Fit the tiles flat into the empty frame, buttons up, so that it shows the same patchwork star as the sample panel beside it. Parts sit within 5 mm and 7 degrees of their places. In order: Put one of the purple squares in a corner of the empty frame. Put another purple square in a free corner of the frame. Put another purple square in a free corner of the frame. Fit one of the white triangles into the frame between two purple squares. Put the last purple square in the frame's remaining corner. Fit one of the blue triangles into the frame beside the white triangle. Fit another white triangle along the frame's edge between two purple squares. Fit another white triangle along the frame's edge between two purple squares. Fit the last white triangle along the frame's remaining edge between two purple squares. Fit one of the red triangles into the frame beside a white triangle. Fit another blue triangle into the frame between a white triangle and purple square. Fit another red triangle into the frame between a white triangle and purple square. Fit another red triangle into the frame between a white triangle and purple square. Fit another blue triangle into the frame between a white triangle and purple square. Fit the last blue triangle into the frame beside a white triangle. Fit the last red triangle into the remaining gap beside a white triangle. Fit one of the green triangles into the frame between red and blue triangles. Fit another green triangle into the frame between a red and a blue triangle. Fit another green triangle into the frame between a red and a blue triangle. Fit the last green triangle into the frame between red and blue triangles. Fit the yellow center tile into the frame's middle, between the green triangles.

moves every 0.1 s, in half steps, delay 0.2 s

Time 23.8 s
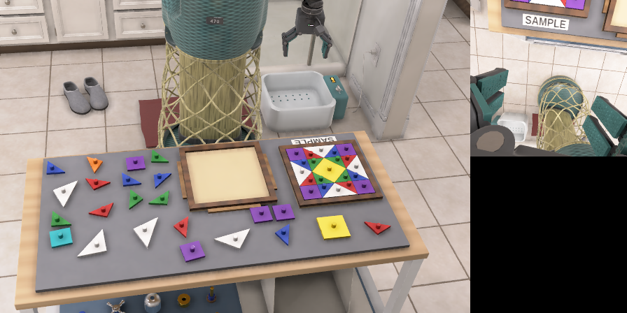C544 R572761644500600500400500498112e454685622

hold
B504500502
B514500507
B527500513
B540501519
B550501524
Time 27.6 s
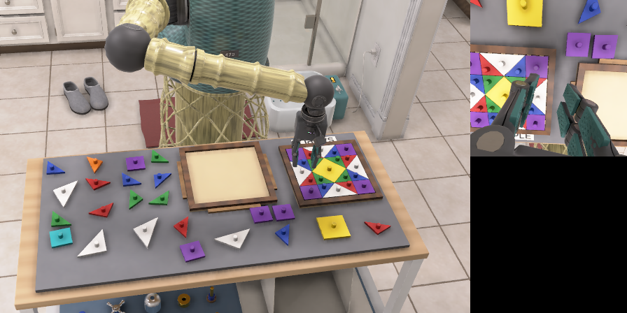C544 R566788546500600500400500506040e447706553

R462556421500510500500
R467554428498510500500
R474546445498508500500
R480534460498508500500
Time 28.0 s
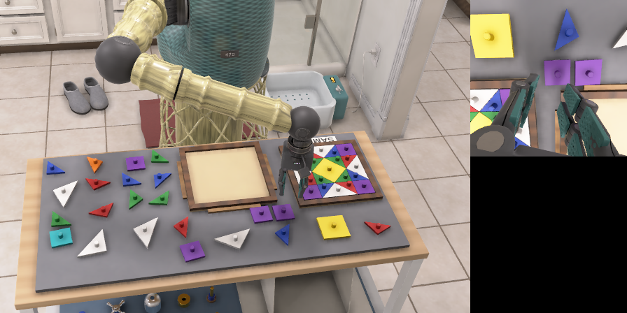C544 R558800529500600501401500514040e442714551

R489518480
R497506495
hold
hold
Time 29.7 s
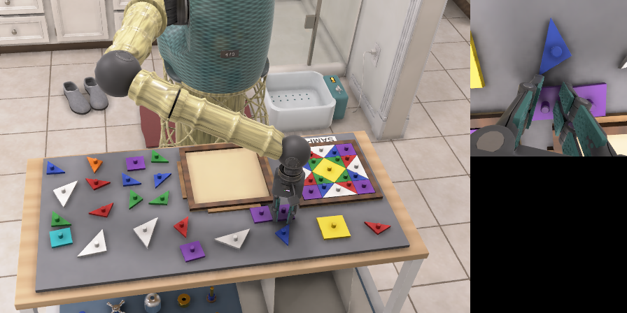C544 R555815524500600500401500517016e442721550

R500502500
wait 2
R500480500
R498460502
R487446516500502500500
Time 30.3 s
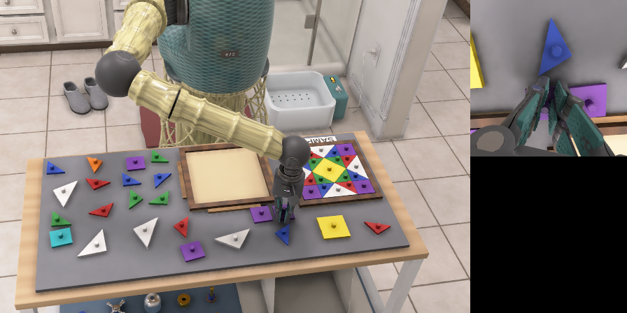C544 R555814524500600500401500517012e442721550

R473450532
R458464546
R451480555
R448496559
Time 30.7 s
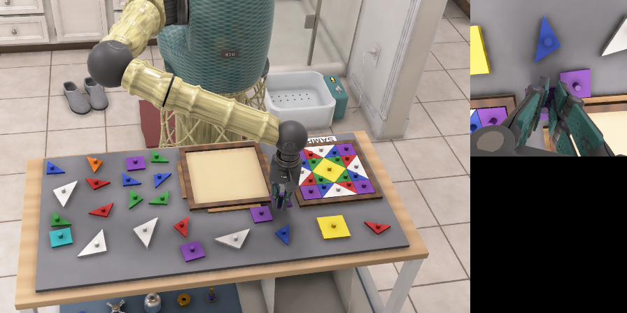C544 R550804529500600499402500518012e435714552

R451506555502502500500
R461514545
R471518532
R485512518e484508502
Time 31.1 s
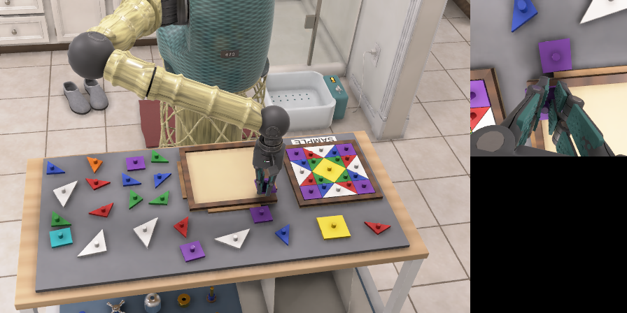C544 R540804541500600499402500519012e424712554

Re496508499
hold
hold
R500514498500502502500
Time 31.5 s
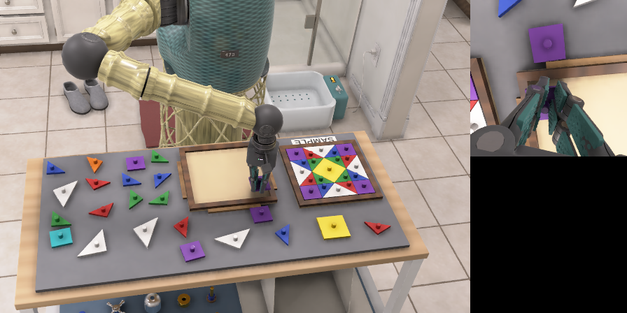C544 R538806543500600500402500519012e422713555

R498528498
R498532498
R500524498498500500500
R502514498
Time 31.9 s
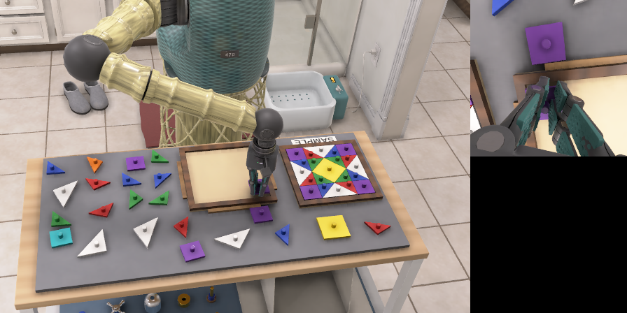C544 R537811542499600500402499520012e423715554

R504506499
R504504499
hold
hold
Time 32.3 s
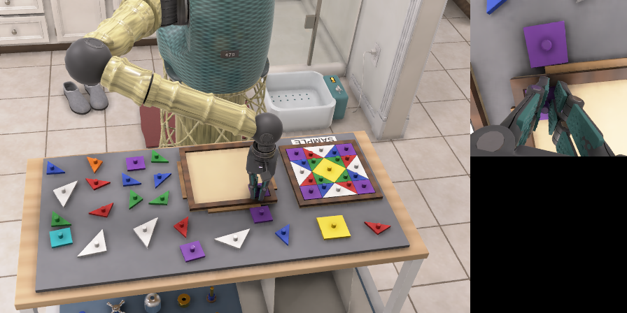C544 R538813542499600499402499519012e424716553

R502502500500500500510
R502502500500500500507
hold
hold
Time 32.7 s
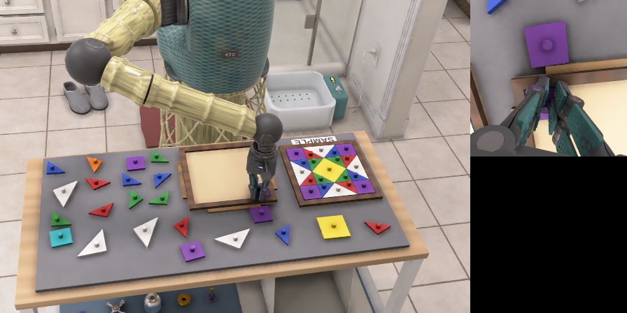C544 R538813542499600499402500519019e424716553

R500490500
R500470500
R502458486
R504466462500498500500
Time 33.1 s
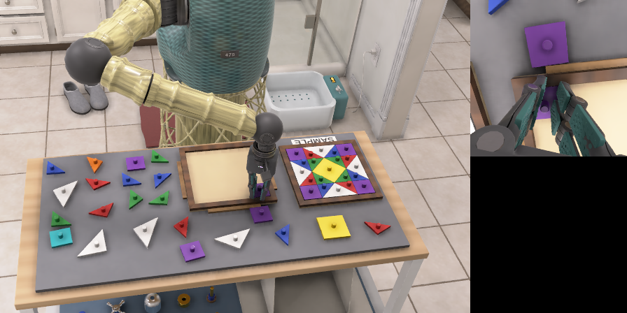C544 R538810542499600499402500519019e423715554

R505482438500496500521
R506498420500496500500
R506508422500496500500
R504516438500496500500
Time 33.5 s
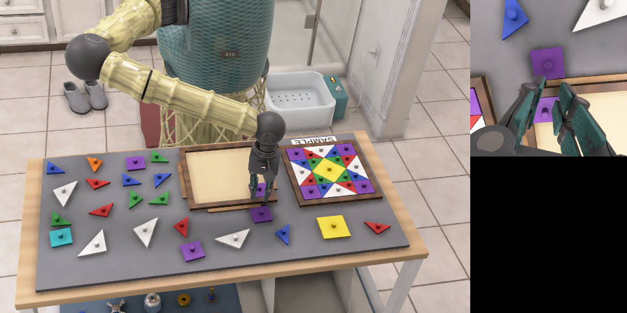C544 R539805530500600500401500517040e425714554

R502514460
R501508482
hold
hold
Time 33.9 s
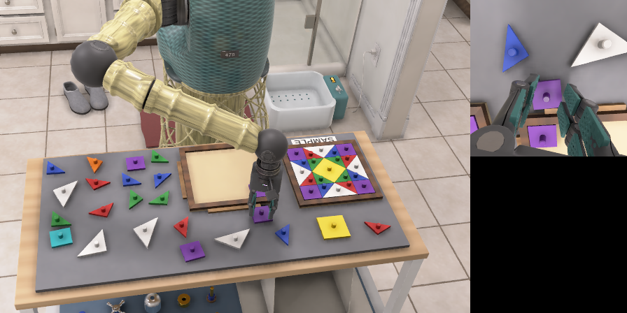C544 R539808521500600500401500515040e427717552

hold
hold
R500514502500498500490
R498526502498498500487
R498532500e499522496
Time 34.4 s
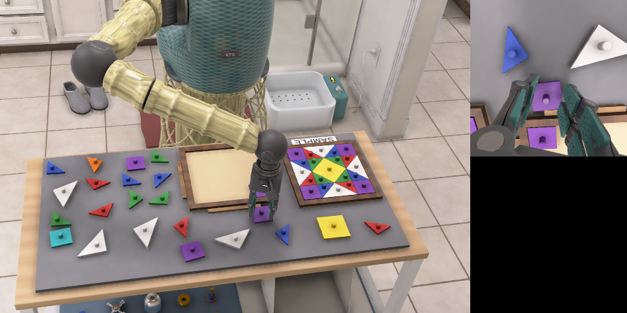C544 R539808521500600500401500515039e427717552

R500526500500500500500
R502518500
R502510500
hold
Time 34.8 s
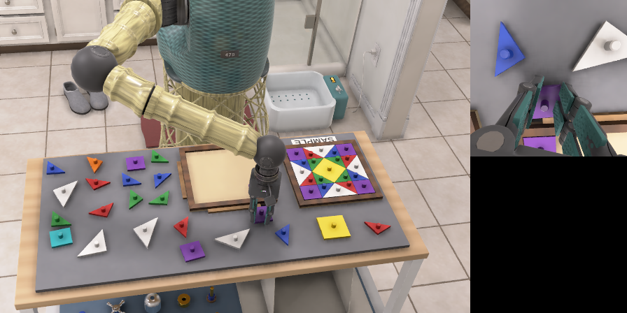C544 R539814521500600499401500515027e428721552

hold
R500504502500500500490
R500504502500500500490
R500504502500500500490
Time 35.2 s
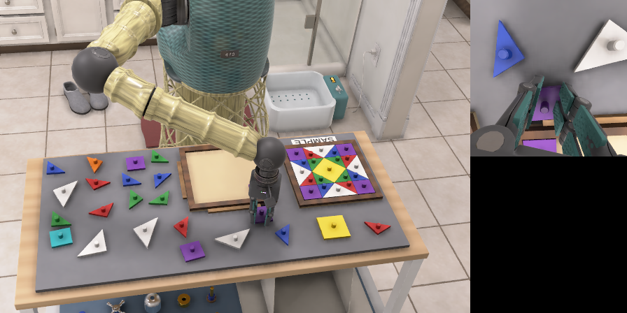C544 R539814521500600499401500515027e428721552

R500504500498500500483
hold
hold
hold
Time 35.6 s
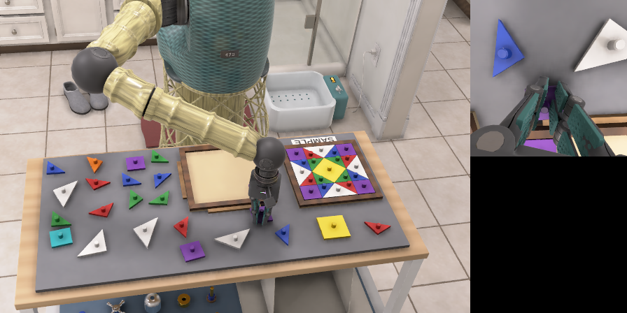C544 R539815521500600499401500514012e427721552

hold
R502482500
R501460504
R496446524
R492448549502502500500
